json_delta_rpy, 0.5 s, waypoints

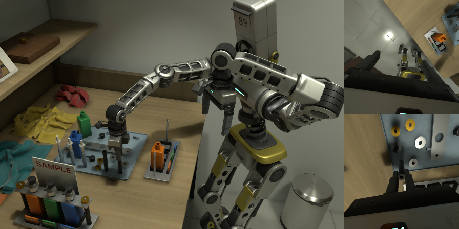R 596 -97 105, -1 0 -100, -52 -85 0, 17. L 370 235 443, 0 0 -100, 0 -100 0, 110. Base. Camera 820 892 977, -35 -76 -55, -92 40 4

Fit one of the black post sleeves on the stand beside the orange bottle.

{"right": {"position": {"x": -2.6, "y": 1.4, "z": 35.9}, "grip": 0.11}}
